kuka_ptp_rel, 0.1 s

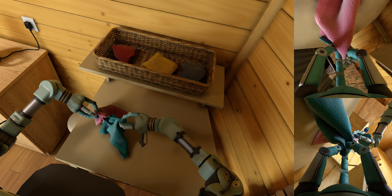R joints 60 38 -78 96 123 -42 -49, 506 6 137, 7 88 -47, -5 48 88, 3, tips 0 -6 147, 12 7 147, -3 9 147. L joints 33 36 -23 92 124 -96 -128, 508 146 131, 7 -84 -54, 99 2 10, 5, tips 0 6 147, 11 -7 147, 2 -12 144. Torso joints 348. Base. Camera 118 -174 874, 60 13 -79, 29 -95 7

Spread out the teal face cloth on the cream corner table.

R: GRIP(51.6)
L: GRIP(49.4)
